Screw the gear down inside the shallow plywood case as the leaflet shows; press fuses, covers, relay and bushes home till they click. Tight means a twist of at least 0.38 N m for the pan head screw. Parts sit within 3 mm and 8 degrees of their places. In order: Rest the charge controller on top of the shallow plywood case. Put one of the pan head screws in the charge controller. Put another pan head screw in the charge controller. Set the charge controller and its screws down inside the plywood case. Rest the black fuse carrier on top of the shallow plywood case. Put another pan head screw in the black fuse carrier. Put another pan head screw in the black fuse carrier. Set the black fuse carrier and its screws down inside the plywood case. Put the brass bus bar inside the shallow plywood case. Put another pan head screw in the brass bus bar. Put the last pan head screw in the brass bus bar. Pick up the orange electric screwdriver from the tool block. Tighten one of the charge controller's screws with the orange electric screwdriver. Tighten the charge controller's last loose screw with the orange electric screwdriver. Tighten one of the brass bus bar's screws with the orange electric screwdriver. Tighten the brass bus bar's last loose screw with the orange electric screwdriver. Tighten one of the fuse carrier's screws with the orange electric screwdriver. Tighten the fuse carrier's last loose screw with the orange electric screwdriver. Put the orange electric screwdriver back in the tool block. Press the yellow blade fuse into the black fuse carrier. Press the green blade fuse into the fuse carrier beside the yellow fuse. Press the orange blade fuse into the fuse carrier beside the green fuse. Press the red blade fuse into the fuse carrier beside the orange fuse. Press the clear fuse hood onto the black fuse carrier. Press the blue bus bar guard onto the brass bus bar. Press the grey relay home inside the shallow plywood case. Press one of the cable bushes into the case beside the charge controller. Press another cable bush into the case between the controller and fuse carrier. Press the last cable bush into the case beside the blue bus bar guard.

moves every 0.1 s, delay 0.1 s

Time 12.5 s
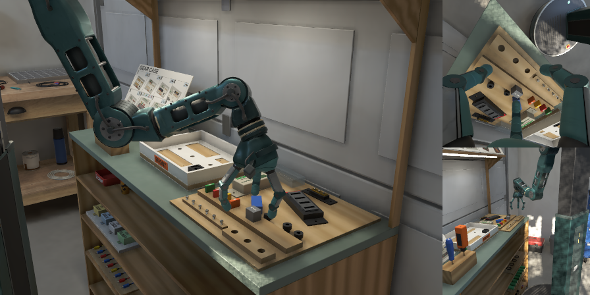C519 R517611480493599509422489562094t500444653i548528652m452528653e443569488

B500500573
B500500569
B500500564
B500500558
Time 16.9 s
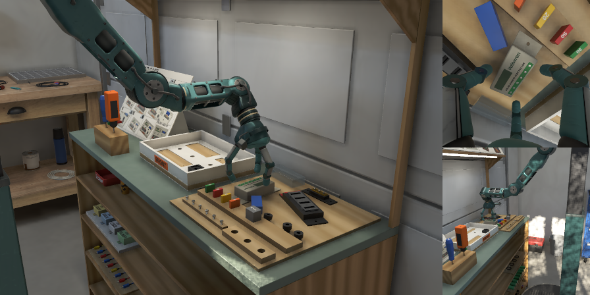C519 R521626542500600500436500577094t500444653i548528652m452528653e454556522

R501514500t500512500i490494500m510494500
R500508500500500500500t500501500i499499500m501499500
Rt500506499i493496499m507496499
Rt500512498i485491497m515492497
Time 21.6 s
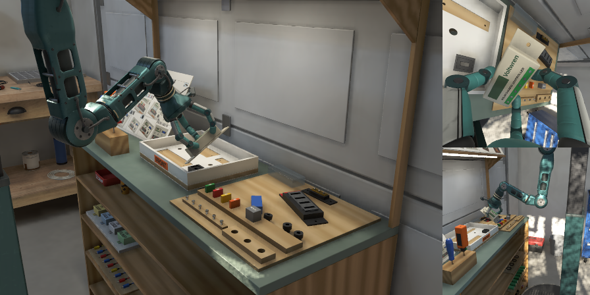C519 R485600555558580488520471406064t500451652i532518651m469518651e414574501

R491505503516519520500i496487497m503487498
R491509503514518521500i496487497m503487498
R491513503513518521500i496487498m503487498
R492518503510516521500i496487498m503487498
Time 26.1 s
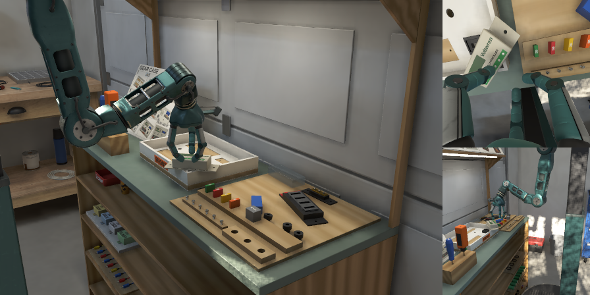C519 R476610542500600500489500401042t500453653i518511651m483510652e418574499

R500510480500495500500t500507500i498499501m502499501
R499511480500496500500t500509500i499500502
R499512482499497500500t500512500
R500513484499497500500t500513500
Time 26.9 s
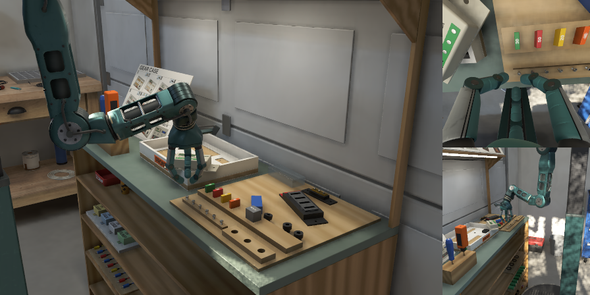C519 R476621529500600500500500400020t500479653i515509652m485508652e413575496

R500511496t500502500i499500500m499500500
R500510497t500502500i499499500m502499500
R500508499t500507498i494497497m507496497
R500506500t500500501i503502501m497501501
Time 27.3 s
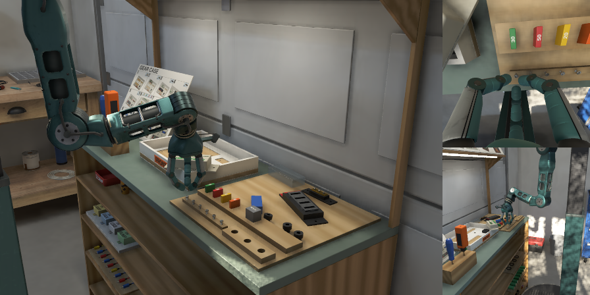C519 R476625527500600500500500400011t500483651i510506651m490506651e412575496

Rt500501500i500500499m500500499
Rt500498502i506504503m493504503
R500500500
hold
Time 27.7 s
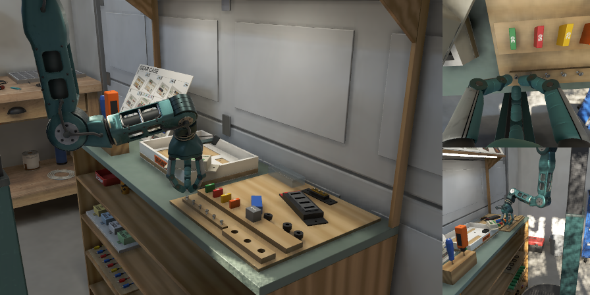C519 R476626527500600500500500400015t500483652i513508652m487508652e412575496

R500501500
R500508499500499500500
R500514499t500503500i498499500m502499500
R500514500t500505500i496498500m504498500
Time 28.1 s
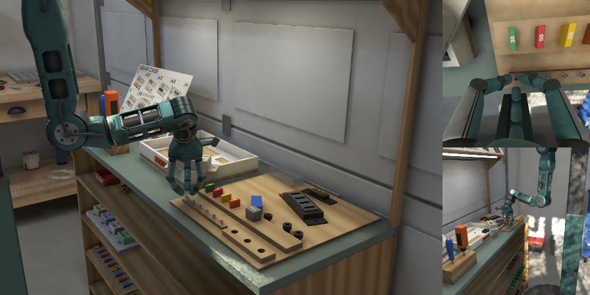C519 R476629527500600500501500400017t500483653i514508652m485508652e412575496

R500510500t500505500
R500505500t500505500i496497500m504497500
Rt500505500i496497500m504497500
R499501500t500505500i496497500m505497500
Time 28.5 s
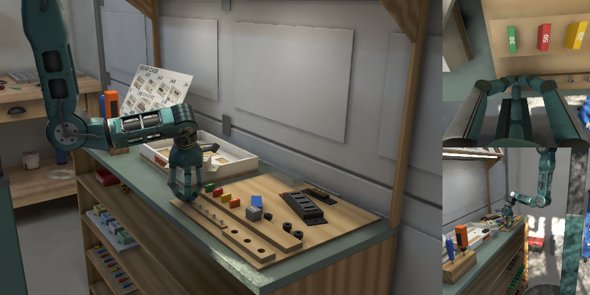C519 R476632527501600500501500400007t500489653i510506653m489506653e412575496

Rt500502499i497498498m503498498
Rt500504497i494497496m506496496
hold
hold
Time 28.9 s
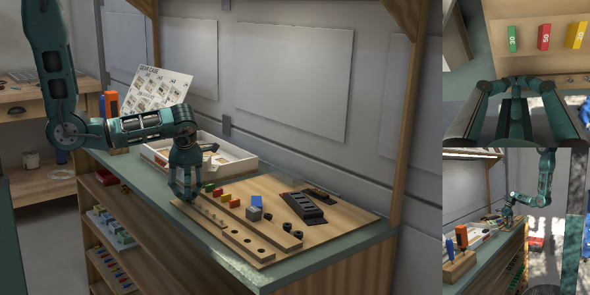C519 R476632527501600500501500400005t500490652i509505652m490506653e412575496

hold
R500494500
R501487501500500501500
R504479505500499502500
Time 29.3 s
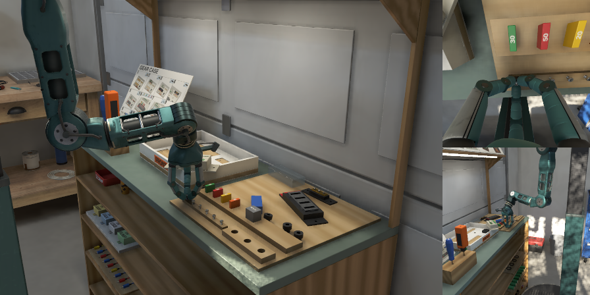C519 R476629527500600500501500400005t500490652i509505652m490506653e412575496

R508474511501497503500
R514471519503494505500
R519469526504492508500
R523471531504491510500
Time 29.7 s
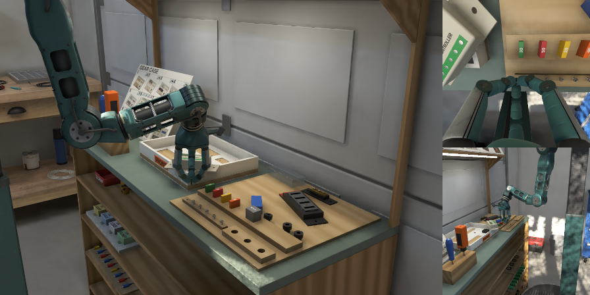C519 R481617535493600503509504400005t500490652i509505652m490506653e425573499

R525474534505491511500
R527481537505490512500
R527489538504489512500
R523502532503491510500
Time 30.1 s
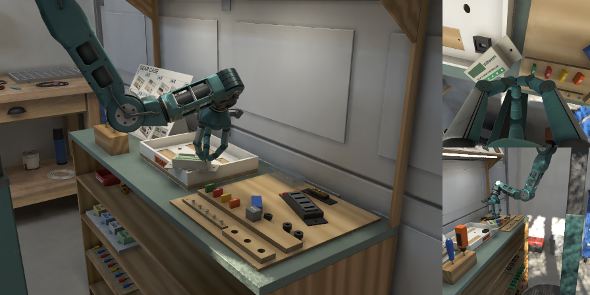C519 R492609551474596507522512403005t500490652i509505652m490506653e449564509

R517515524503494508500
R509521513502496504500
R503518504
R500511500500500500500
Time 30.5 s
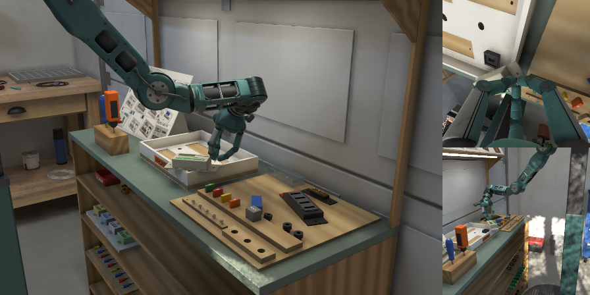C519 R497616558466594507528517405005t500490652i509505652m490506653e460555514

hold
R500501500
hold
hold
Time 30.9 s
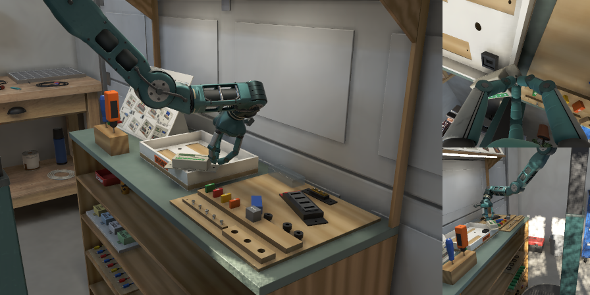C519 R497617558466594507527517405005t500490652i509505652m490506653e460555514

R499502501500499500500
R499504501501497499500
R499505501501497499500
R499505501
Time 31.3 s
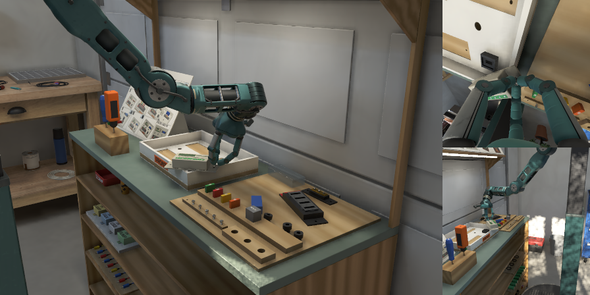C519 R496618558467594507530517406005t500490652i509505652m490506653e460555514

R499505501
R499504500
R499502500
hold
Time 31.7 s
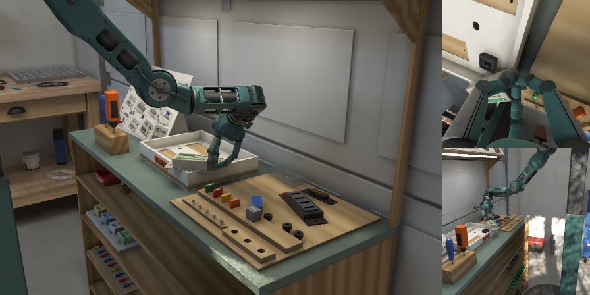C519 R496620558467594506531517406005t500490652i509505652m490506653e460555515

hold
Rt500502499i498499499m503498498
Rt500499500i499500500m501500500
Ri501500500m499500500
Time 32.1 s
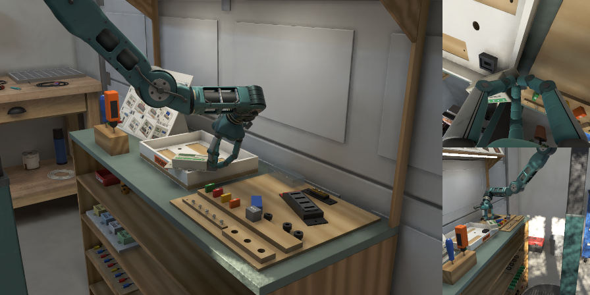C519 R496620558467594507531517406006t500489652i510506652m490506653e460555515

Rt500498500i502501500m498501500
Rt500498500i502501500m498501500
Rt500498500i503502500m498501500
Rt500498500m498501500
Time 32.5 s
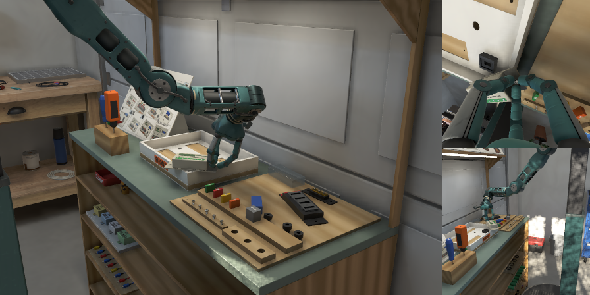C519 R496620558467594507531517406010t500487653i512507652m488507653e460555515

hold
R501495499t500497500i502501500m498501500
R503485498
R499479491499499498500
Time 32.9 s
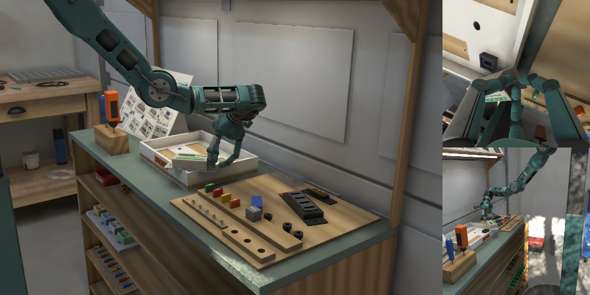C519 R497617558467594507531517406016t500484653i514508652m486508653e460555514

R491479478499499494500
R484487465498500491500
R479498456498500489500
R477509453497499488500
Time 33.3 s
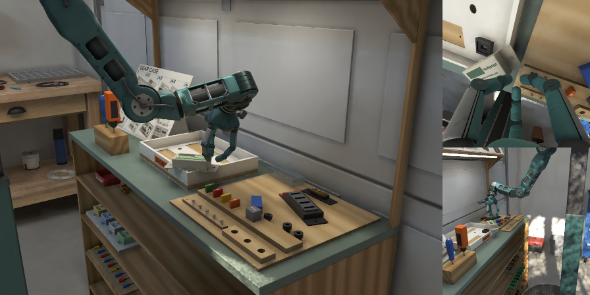C519 R491612544479598505533511406017t500483653i514508652m486508653e447565506

R477518452497499488500
R480522457498500490500
R483524463498500491500
R487523472498500493500
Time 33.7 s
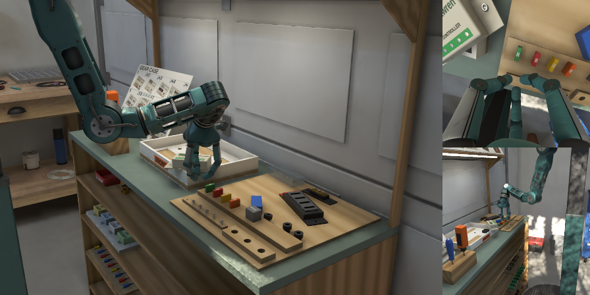C519 R483620526496600502534503406017t500483653i514508652m486508653e427573498

R491521482498499495500
R496515491
R499508497
R500502500
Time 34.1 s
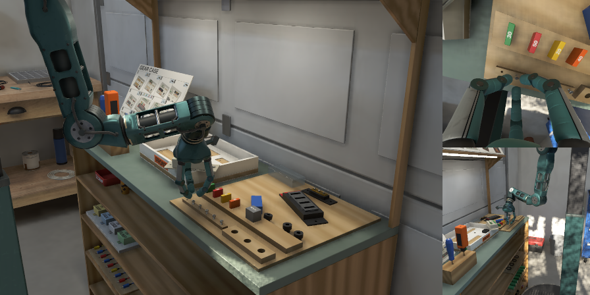C519 R481627521500600500535500406017t500483653i514508652m486508653e422574496

hold
hold
R500507499
R500514499t500503500i498499500m503498499
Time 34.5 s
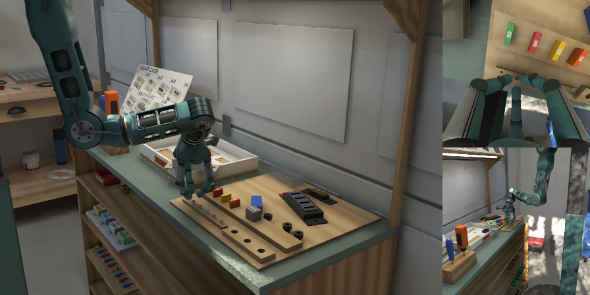C519 R481628520500600500535500406017t500483653i514508652m486508653e422574496

R500513499500501500500t500505500i496498500m505497499
R500509500t500505500
R500505500t500505500i496497500m504498500
Rt500505500i496497500m504498500
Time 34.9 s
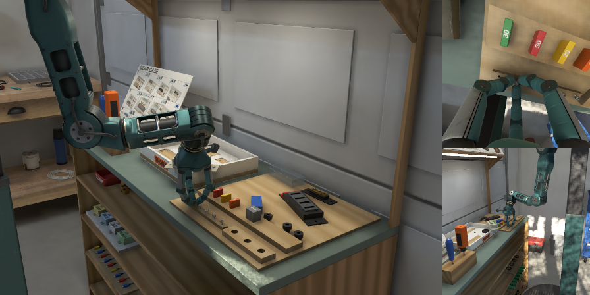C519 R481632520500600500535500406007t500488653i511506653m490506652e421574496

Rt500501500i499499500m501500500
Rt500503498i495497497m505497497
Rt500504497i494497496m506497496
hold
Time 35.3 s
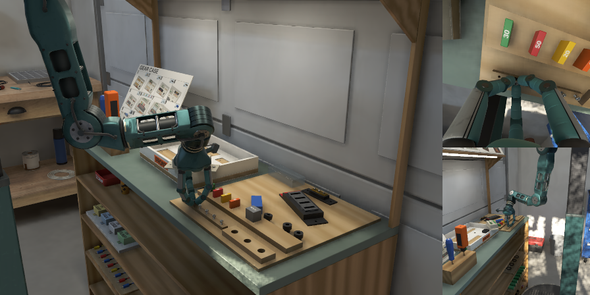C519 R481632520500600500535500406005t500489652i510506652m491505652e421574496

hold
hold
R500494500
R502487502500499499500
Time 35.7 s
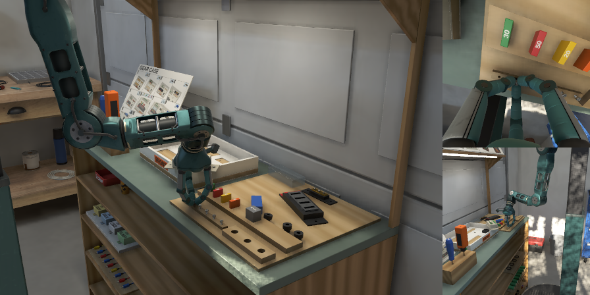C519 R481631520500600500535500406005t500489652i510506652m491505652e421574496

R507482511501497498500
R510480522503495497500
R509477533504492497500
R506475540505490498500
